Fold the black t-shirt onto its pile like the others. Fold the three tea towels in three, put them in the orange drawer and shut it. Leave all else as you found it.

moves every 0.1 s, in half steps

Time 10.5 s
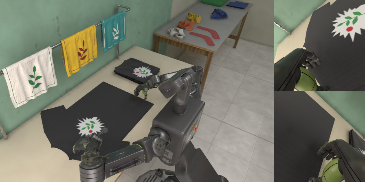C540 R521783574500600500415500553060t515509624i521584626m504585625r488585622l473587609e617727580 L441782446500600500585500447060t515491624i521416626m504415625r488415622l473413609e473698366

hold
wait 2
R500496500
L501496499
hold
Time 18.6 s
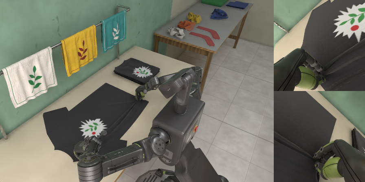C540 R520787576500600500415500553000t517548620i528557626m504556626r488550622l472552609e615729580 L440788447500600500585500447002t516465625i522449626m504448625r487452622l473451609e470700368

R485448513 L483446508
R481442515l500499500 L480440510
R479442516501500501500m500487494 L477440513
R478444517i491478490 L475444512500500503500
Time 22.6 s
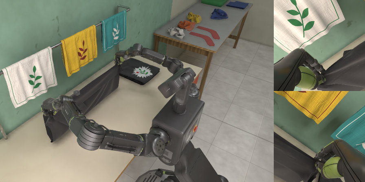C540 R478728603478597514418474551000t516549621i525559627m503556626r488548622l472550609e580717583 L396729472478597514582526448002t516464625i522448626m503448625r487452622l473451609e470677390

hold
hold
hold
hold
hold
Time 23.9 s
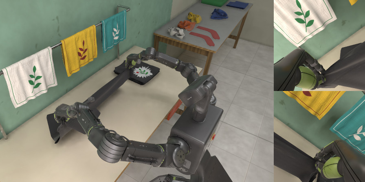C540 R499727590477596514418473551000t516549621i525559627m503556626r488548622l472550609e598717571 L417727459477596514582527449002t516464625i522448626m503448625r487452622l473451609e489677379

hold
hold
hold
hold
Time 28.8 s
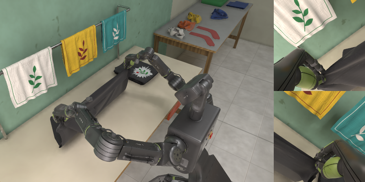C540 R496729592478597513418474551000t516549621i525559627m503556626r488548622l472550609e582740564 L415729461478597514582526448002t516464625i522448626m503448625r487452622l473451609e488677378

R528518486 L525520483
R535528479e542522508 L534528477
R538532476 L538534476
R538534476 L537536475
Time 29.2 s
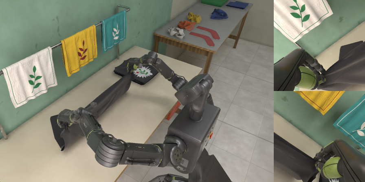C540 R503735588478597514418474551000t516549621i525559627m503556626r488548622l472550609e591745566 L421735457478597514582526449002t516464625i522448626m503448625r487452622l473451609e490678373

R536534478 L535536476
R536536478 L535536476
R536536478500500500500 L536538478
R536536478 L535538476
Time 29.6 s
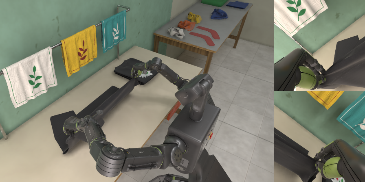C540 R511743583478597514418474551000t516549621i525559627m503556626r488548622l472550609e601750565 L429744452478597514582526449002t516464625i522448626m503448625r487452622l473451609e491682366

R536538478501500501500 L535538476501500501500
R536540478e549526491 L535538476
R535538479e550526490 L534540477
R534540477500500503500e551520488 L534540477500500503500
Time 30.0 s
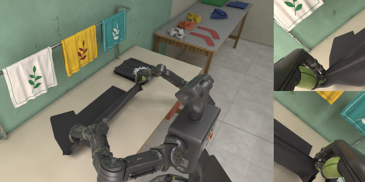C540 R518752578477596515419473551000t516549621i525559627m503556626r488548622l472550609e612756564 L436753447477596515581527449002t516464625i522448626m503448625r487452622l473451609e492689358

R535540479e556518487 L535540479
R535540479501500501500 L535538479501500501500
R535540479501500501500 L534538477501500501500
R535540479501500501500 L534540477503500503500
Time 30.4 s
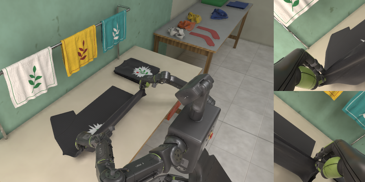C540 R525761574475596516419471551000t516549621i525559627m503556626r488548622l472550609e624759561 L444762443475596515581529449002t516464625i522448626m503448626r487452622l473451609e493698352

R535538479501500501500 L532540479
R535538479500500503500 L534540477501500501500
R535538479501500504500e553508476 L534538477501500504500
R535538479503500503500e551510473 L534538477
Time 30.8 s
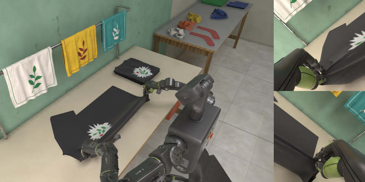C540 R532770569473595517420468551000t516549621i525559627m503556627r488548622l472550609e637760556 L451771438473595517580532449002t516464625i522448626m503448626r487452622l473451609e496708346

R535538479503500503500e552508471 L534538477503500503500
R535538479503500503500 L535538479503500503500
R535540479503500503500 L535540479501500504500
R533538480503500506500 L532538479503500506500
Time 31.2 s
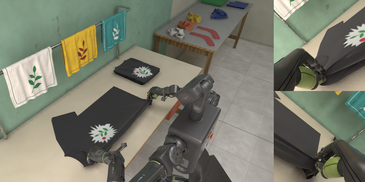C540 R540779564471594519421465550000t516549621i525559627m503556627r488548622l472550609e648762549 L459780433470594518579535450002t516464625i522448626m503448626r487452622l473451609e500716341

R529534482 L526532481
R522526485501500501500 L522526485503500503500
R513514494 L513514494r500501499
hold
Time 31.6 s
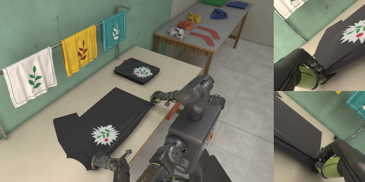C540 R545785561469593520421463549000t516549621i525559627m503556627r488548622l472550609e655763543 L463785430468592520578538451002t516464625i522448626m503448626r487452622l473451609e504721338

L499500501
R499500501500500500500
hold
hold
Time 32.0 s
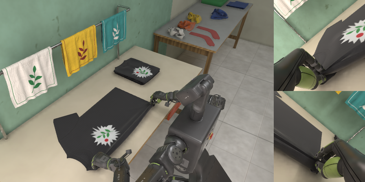C540 R545785561468593520421463549000t516549621i525559627m503556627r488548622l472550609e655763543 L463786430468593520578538451002t516464625i522448626m503448626r487452622l473451609e504721338

hold
R501498499 L501498499t504460479
Rt502515492i495482493m501494496r499506501l499505501 L503498497t503470486i497514493m501505496r500495501l498494501
R503498500t500491501i496500497m501507498r499517501l498514501 Lt500495496i499495499m500490499r500487501l497482502
Rt499472504i498515499m501519500r500526500l499523500 Lt499516500i500482500m500483500r499478500l498474500
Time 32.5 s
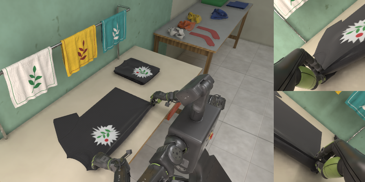C540 R545784561468593520421463549000t516549620i523561627m503557626r487554623l471555610e655763542 L464785430468593520578538451002t515462624i519445626m504445625r487447623l471445611e505722337

R500498500t499468504i498515498m501517499r500521500l501519500 Lt500521500i502479499m500479500r500478499l501479499
Rt499474502i499515499m500514500r501509499l501512499 Lt500522501i501480499m501484500r501485499l502491499
Rt500490500i499505499m500505499r500505499l502507499 Lt500509500i500491499m500492500r501492499l502494499
Rt500498500 L500498500t500502500i500498500m500498500l501497499
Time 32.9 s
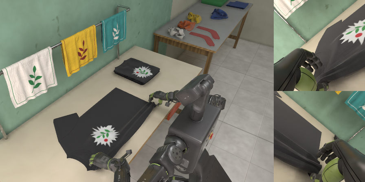C540 R545784561469593520421463549044t515517624i521576625m504576625r487573622l471575610e655763542 L464786430468593520578538451045t515483624i521423625m504424625r488425622l472425610e505722337

Lt500498500r500499500
Rr500501500 Lm500501500
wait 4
R499500501
hold
hold
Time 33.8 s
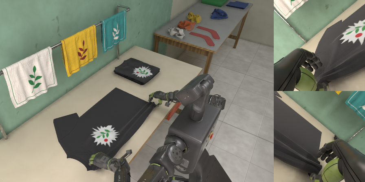C540 R545784561469593520421463549043t515518624i521575625m504576625r487576622l473577609e655763543 L464785430468593520578538451042t515482624i521424625m504425625r488424622l472422609e505722337

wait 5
Le499498501
Le504504499
L499500499e537566485
Le550590481
Le549594488
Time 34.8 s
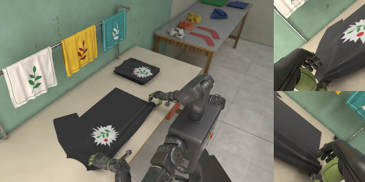C540 R545784561468593520421463549043t515518624i521575625m504576625r487576622l473577609e655763543 L464785429468593520579538451042t515482624i521424625m504425625r488424622l472422609e511731334

L501500504500500500500e537572496
Le535564500
L499498501e537564504
Le536562507
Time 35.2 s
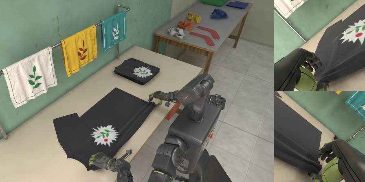C540 R545784561469593520421463549043t515518624i521575625m504576625r487576622l473577609e655763542 L464786430468593520579538451042t515482624i521424625m504425625r488424622l472422609e519747334

L499498499e538562512
Le537562517
Le537562523
Le537562526
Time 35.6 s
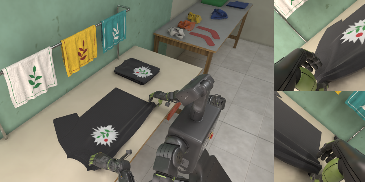C540 R545784561469593520421463549043t515518624i521575625m504576625r487576622l473577609e655763542 L464785430468593520578538451042t515482624i521424625m504425625r488424622l472422609e527760338

Le537562531
Rt500498500i500502500m500501500r500502500l500502500 Lt500502500i500499500m500498500r500498500l500498500e537560537
R503488500499500499500t500493500i500507500m500507500r500507500l500507500 L501488499497500497500t500507500i500493500m500493500r500493500l500493500e516536526
R507472499495500494500l500507500 L506472495496500493500
